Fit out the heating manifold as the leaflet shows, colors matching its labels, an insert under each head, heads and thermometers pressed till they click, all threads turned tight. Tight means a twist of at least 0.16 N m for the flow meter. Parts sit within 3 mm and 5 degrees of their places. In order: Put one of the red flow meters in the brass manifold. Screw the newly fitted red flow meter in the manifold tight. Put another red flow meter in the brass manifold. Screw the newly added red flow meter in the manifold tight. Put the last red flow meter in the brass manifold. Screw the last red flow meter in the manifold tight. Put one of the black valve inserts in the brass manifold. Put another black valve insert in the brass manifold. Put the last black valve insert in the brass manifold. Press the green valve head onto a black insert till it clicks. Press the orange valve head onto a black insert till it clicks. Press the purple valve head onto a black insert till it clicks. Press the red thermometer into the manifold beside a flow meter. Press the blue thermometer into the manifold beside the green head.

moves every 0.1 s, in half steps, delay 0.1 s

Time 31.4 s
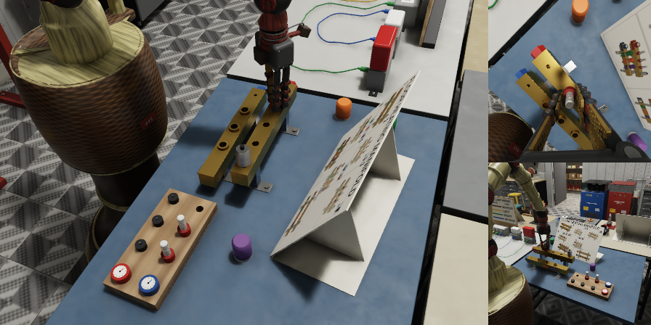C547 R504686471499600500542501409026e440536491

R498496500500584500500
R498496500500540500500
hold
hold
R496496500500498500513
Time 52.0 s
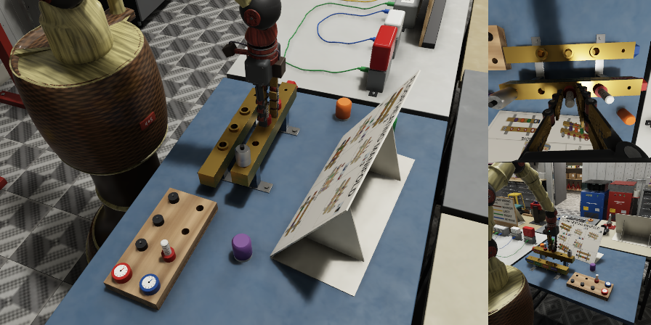C547 R497685455499600501539499592026e436535483

hold
R496496500
hold
hold
hold
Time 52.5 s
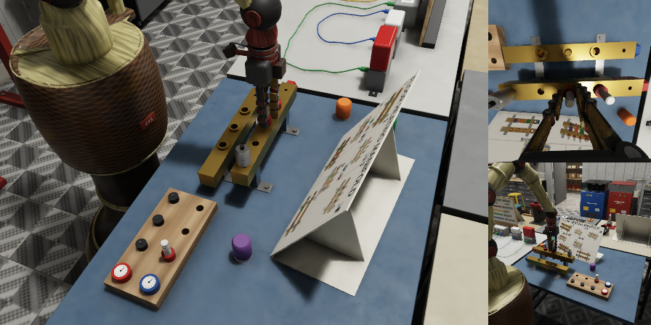C547 R497685455499600501539499592026e436535483

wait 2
R496496498500540500500
R496496498500582500500
R496496498500602500500
R496496498500604500500
R496496498500604500500
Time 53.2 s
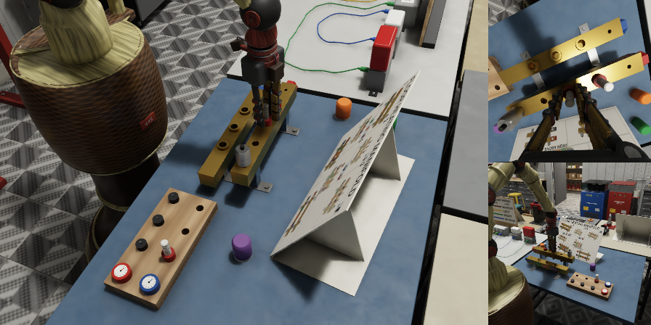C547 R497685455499600501575500566026e436535483

R494496498500604500500
R496496500500602500500
R496496500500602502500
R496496500500602502500
R496496500500604500500
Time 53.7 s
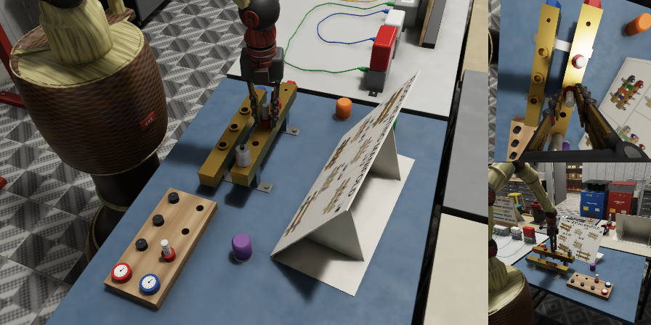C547 R497685455500600501598501481026e436535483

R496496500500604502500
R496496500500604502500
R496496500500602500500
R496496500502602500500
R496496502502602500500
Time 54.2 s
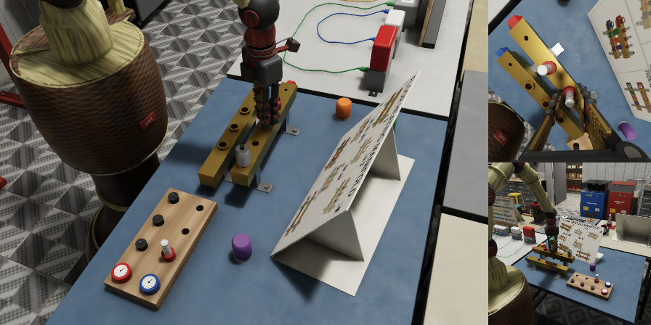C547 R497685455500600500544500410026e436535483

R496496502502596500500
R496496500502564500500
hold
R496496500
hold
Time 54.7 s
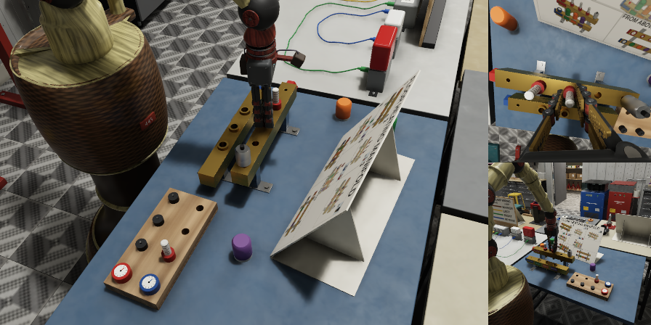C547 R497685455500600500481500402026e436535483

R496496500500500500500
hold
hold
hold
R496496500500498500513
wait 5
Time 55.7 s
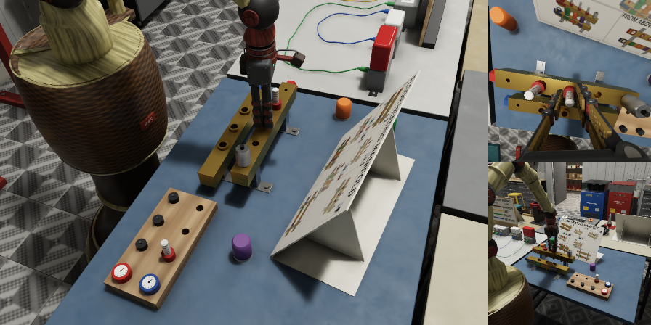C547 R497685455500600500481500402031e436535483

R500498500500498500500
R498498500502464500500
R498496500502418500500
R498496500500390500500
R498496500500384500500
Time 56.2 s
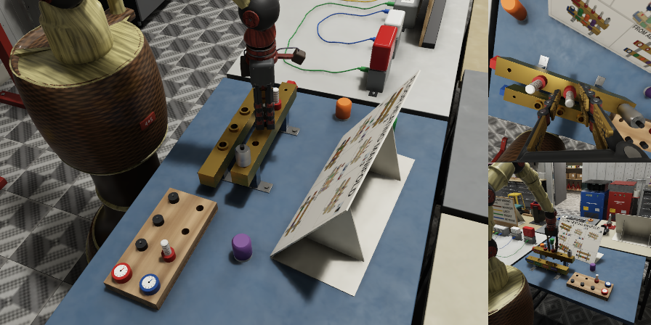C547 R497685455499600501508501400039e436535483

R496498500500384500500
R496498498500384500500
R496496500500384498500
R498496500500384498500
R498496500500384500500
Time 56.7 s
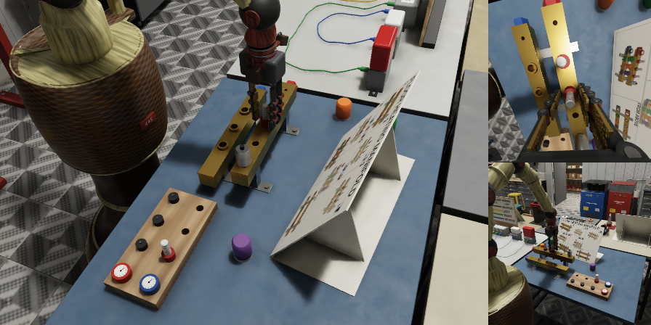C547 R497685455499600500590501456039e436535483

R498498498500384500500
R498496498500384500500
R496498500500384500500
R496496500500384500500
R496496500500384500500
